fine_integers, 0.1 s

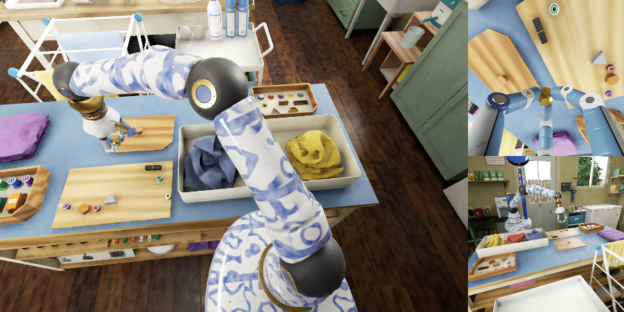R 457 461 173, 13 12 -98, -56 83 3, 14, tips 0 -16 146, 13 7 146, -12 7 146. Base. Camera 9 144 737, 54 -5 -84, -10 -100 0
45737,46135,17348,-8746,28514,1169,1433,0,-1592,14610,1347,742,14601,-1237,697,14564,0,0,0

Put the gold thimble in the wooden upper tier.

48684,40307,17315,-7516,28954,997,0,0,-850,14275,316,213,14069,-317,205,14082,-5,0,0
